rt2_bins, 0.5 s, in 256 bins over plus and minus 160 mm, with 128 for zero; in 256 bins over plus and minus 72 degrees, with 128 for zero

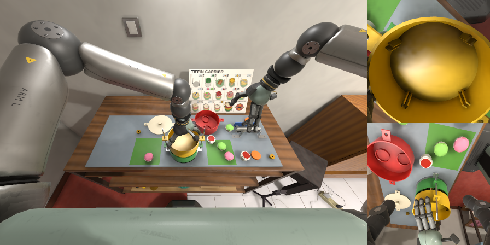R 507 -246 282, -4 38 -92, -97 -25 -6, 96, tips 0 -57 145, 23 100 131, 0 56 146, -23 102 129. L 458 -3 144, 4 -5 -100, -57 82 -6, 126, tips 0 92 133, 23 -81 142, 0 -84 140, -23 -80 143. Base. Head 0 52. Camera 131 -2 695, 61 0 -79, 0 -100 0

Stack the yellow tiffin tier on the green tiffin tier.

0 128 128 128 128 128 128 59 128 128 128 128 128 128 128 128 128 128 128 128 128 128 116 128 127 128 0 128 128 128 128 128 128 128 128 128 128 128 128 128 128 128 128 128
